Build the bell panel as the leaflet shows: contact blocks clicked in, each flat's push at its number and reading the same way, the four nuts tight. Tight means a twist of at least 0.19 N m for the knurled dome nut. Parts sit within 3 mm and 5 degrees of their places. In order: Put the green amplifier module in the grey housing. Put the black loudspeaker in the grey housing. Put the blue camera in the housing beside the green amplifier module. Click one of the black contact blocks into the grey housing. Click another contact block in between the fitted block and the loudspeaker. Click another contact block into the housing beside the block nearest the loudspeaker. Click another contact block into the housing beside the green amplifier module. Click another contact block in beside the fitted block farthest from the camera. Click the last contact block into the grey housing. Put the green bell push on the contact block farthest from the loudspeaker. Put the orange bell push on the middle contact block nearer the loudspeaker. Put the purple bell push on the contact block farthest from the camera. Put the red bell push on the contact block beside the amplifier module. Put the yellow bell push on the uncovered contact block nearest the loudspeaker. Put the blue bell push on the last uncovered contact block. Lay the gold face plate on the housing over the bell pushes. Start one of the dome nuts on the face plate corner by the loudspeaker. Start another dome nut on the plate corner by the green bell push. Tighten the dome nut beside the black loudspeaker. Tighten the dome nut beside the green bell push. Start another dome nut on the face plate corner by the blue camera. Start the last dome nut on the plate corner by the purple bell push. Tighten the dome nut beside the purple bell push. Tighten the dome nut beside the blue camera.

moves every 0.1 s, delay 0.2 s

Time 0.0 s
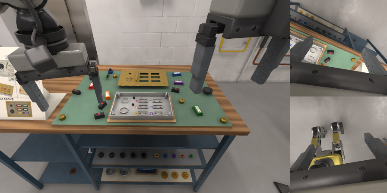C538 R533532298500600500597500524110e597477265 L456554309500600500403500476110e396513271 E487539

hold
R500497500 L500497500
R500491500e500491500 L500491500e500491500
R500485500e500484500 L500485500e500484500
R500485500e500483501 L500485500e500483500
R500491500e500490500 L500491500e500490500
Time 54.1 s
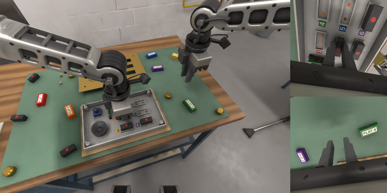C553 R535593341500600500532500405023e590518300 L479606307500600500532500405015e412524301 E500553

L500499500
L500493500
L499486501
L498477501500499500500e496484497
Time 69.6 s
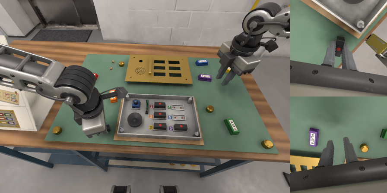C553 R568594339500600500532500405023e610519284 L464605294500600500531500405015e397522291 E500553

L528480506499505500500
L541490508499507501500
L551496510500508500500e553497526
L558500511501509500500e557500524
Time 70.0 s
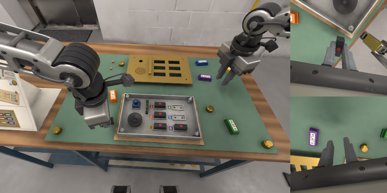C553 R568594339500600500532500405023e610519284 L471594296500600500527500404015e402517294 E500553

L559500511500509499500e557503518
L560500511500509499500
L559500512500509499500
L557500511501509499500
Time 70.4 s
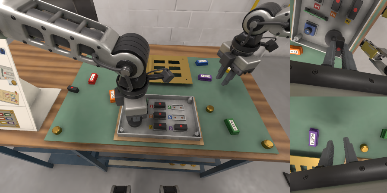C553 R568593339500600500532500405023e610519284 L494593301499600500514500401015e425516305 E500553

L553501510501508499500
L544506509501507500500
L532512507500505500500
L518519505500503499500
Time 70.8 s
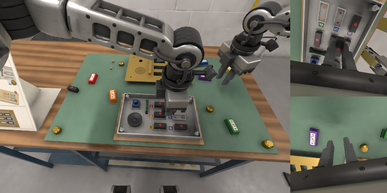C553 R568593339500600500532500405023e610519284 L518592306500600500502500400015e448520307 E500553

L508523503
L502519502
L500513501
hold
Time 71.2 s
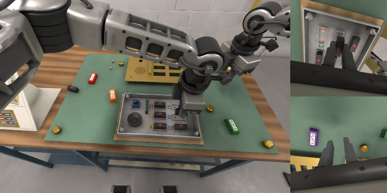C553 R568593339500600500532500405023e610519284 L527600308500600499497499400015e458525306 E500553

hold
L500500500
hold
hold
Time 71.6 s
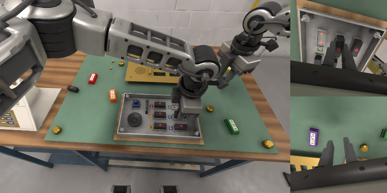C553 R568593339500600500532500405023e610519284 L527603308500600500497500400015e458527306 E500553

L500501500
L500503500
L500504501
L500505501
L500505500
L500505499
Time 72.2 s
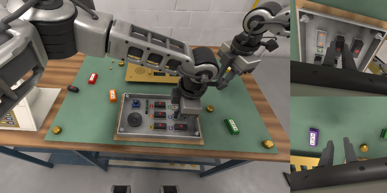C553 R568593339500600500532500405023e610519284 L527604308500600500497500400015e459528306 E500553

L500507500
L500510500
L500512500
hold
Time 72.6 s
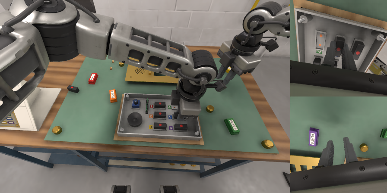C553 R568593339500600500532500405023e610519284 L528606308500600500497500400015e459529306 E500553

L500507500
L500503500
L500502500
hold
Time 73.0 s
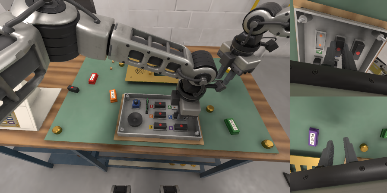C553 R568593339500600500532500405023e610519284 L527606308500600500497500400015e459529306 E500553

hold
hold
L500500500
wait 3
L500500500500500500510
L500500500500500500508
hold
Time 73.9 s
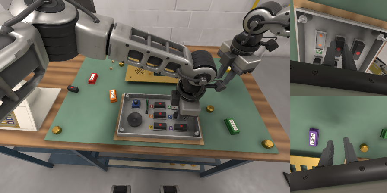C553 R568593339500600500532500405023e610519284 L527606308500600500497500400015e459529306 E500553

hold
hold
L500496500
L500491500
L500481500
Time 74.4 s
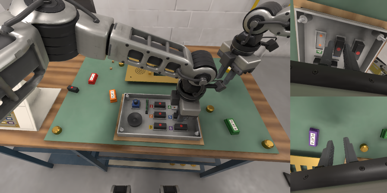C553 R568593339500600500532500405023e610519284 L527606308500600500497500400023e459529306 E500553

L501472500
L501473500
L500481500
L499491500
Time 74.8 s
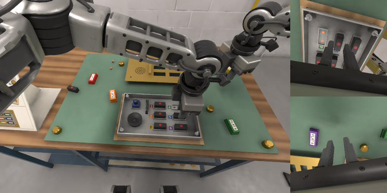C553 R568593339500600500532500405023e610519284 L527598308500600500497500400023e458525306 E500553

L500497500
hold
hold
L500500500
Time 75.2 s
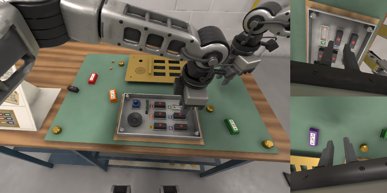C553 R568593339500600500532500405023e610519284 L527593308500600500497500400023e457522306 E500553

B500500506
B500500516
B500500521
B500500514
hold
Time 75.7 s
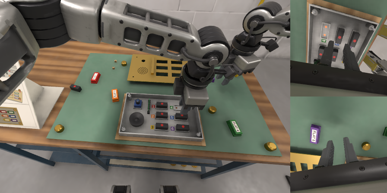C553 R568593339500600500532500405023e611519283 L527593308500600500497500400023e458522307 E500553

hold
hold
hold
R500500496500504500500 L494500502
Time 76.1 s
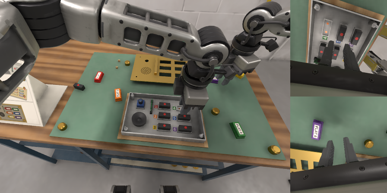C553 R568593339500600500532500405023e610519284 L527593308500600500497500400023e457522306 E500553

R501500492500510500505 L486500505500501500503
R502500484500520500500 L473500510500503500500
R503500477500528500504 L461500514500504500500
R504500471500536500500 L449500518500504500500
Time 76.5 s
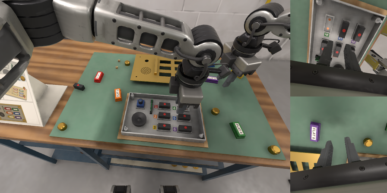C553 R568593337500600500522500402028e611519283 L523593309500600500495500400026e454522307 E500553

R505500467500541500504 L442500520500504500505
R505500465500544500500 L440500521500505501500
R505500465500544500500e514503474 L440500521500505501500
R505500465500544500500e513503473 L440500521500505501500
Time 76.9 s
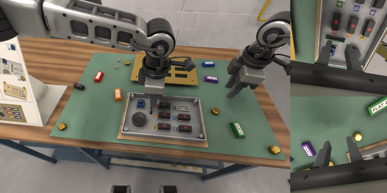C553 R570593324500600500468500405036e617520274 L501593317501600500489500401031e435521307 E500553

R505500465499544501500e513505470 L440500522500505500500
R505500465499544501500e512507469 L440500521499505500500
R504502467499542500503 L440500521499505501500
R504507472500535499500 L440500522500505501500
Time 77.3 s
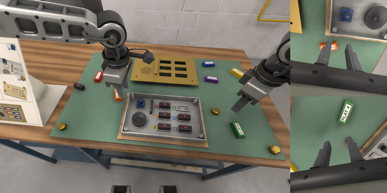C553 R573593309500600500417500444036e624522262 L475593325501600500482500402031e413520301 E500553

R503513478500527500500 L440501522500505501500
R502514486499517500500 L440501521500505500500e472500478
R501512493499509500500 L443502520500505500500
R500506498 L452507517500505500500
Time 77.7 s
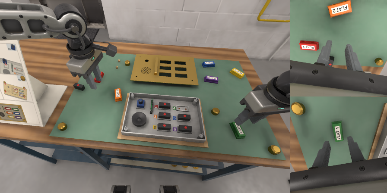C553 R574597298500600500401500488039e627526251 L449593334500600500474500403031e397521291 E500553

L463513513500504501500
L478514508
L489511504
L496506502
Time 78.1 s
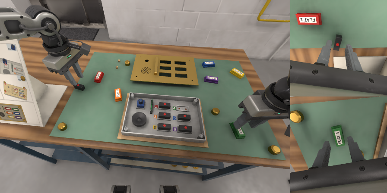C553 R575599297500600500400500493039e627527251 L430597340500600500468500405031e389523284 E500553

hold
hold
R500501500
hold
hold
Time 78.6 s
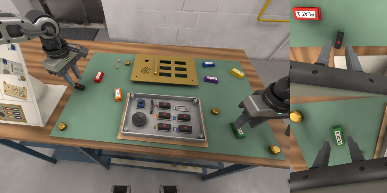C553 R575599297500600500400500492039e627527251 L429599341500600500468500405031e389525284 E500553

R500504500 L500504499
R500510500500501500500 L501509499
R500514500 L500514499
R500516500 L500515501
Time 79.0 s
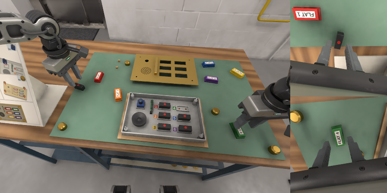C553 R575600297500600500400500492039e627527251 L429600341500600500468500405031e389525284 E500553

R500514501 L500513500
R500510500 L500510500
R500505500 L500505500
hold
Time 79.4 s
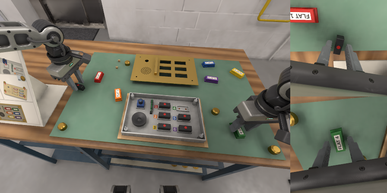C553 R574606297500600500400500493039e627527253 L429606340500600500468500405031e390527285 E500553

hold
R500500500500500500461 L500500500500500500469
hold
hold
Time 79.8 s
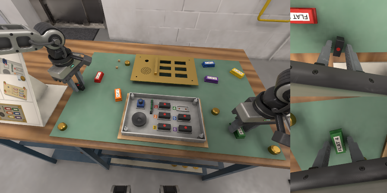C553 R574607297500600500400500493039e627528254 L429607340500600500468500405031e390528285 E500553

hold
hold
hold
L500493500
L501485500
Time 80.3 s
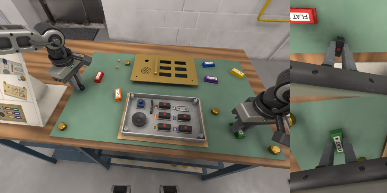C553 R574607297500600500400500493021e627528254 L429607340500600500468500405015e390528285 E500553

L504473499
L510467497
L523473494500499500500e505486504
L537483491500497500500e513487511
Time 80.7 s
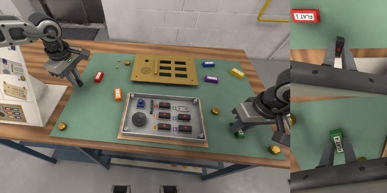C553 R575607297500600500400500493021e627528254 L430599340500600500468500405015e389525284 E500553

L550492488500496500500
L559498486500496500500
L564500484500496500500
L564501484500496499500
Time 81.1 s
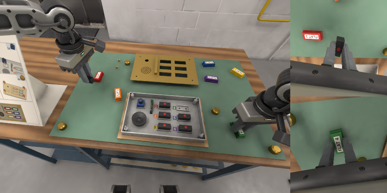C553 R574607297500600500400500493021e627527254 L447592336500600500473500404015e394520288 E500553

L564500484500496499500
L564500484500496499500
L565500484500495500500e552498520
L564500484500495500500e554498516
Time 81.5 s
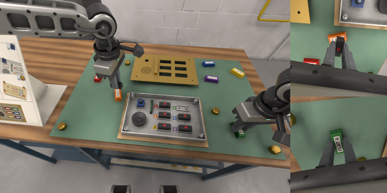C553 R575607297500600500400500493021e627527254 L475592330500600500478500402015e409520299 E500553

L564500484500496499500e556502512
L564500484500496499500e555503507
L564499485500496499500
L561500485500496500500
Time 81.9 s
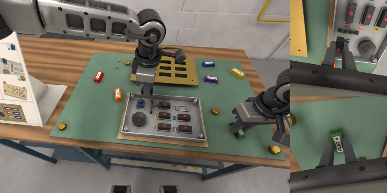C553 R574607297500600500400500493021e627528254 L503593324500600500485499401015e432520306 E500553

L552504486500496500500
L541509489501497499500
L526517494
L513523498
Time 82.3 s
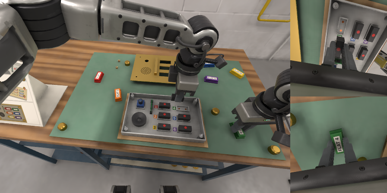C553 R574607297500600500400500493021e626528254 L527594318499600499491499400015e456523306 E500553

L504521500
L500514500500500500500
L500507500
hold
